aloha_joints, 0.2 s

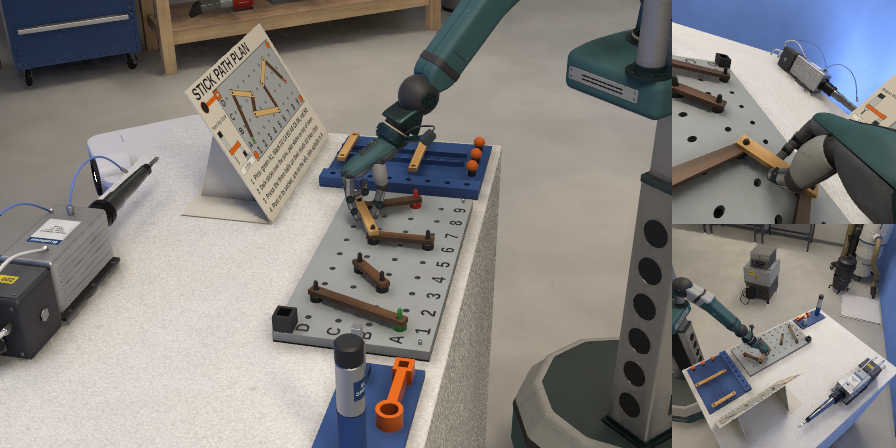R joints -85 62 74 4 20, 97 720 952, -20 10 -97, 36 93 3, 7, tips 16 31 124, 16 61 126, 6 45 63. Torso joints 769. Base. Camera -1162 1550 1774, 75 -45 -49, -54 -84 -4
[-1.484, 1.082, 1.292, 0.065, 0.349, 0.07, 0.016, 0.031, 0.124, 0.016, 0.061, 0.126, 0.006, 0.045, 0.063, 0.769, 0.000, 0.000, 0.000]

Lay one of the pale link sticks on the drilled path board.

[-1.483, 1.083, 1.294, 0.063, 0.349, 0.13, 0.016, 0.026, 0.124, 0.016, 0.066, 0.126, 0.006, 0.045, 0.063, 0.768, 0.000, 0.000, 0.000]
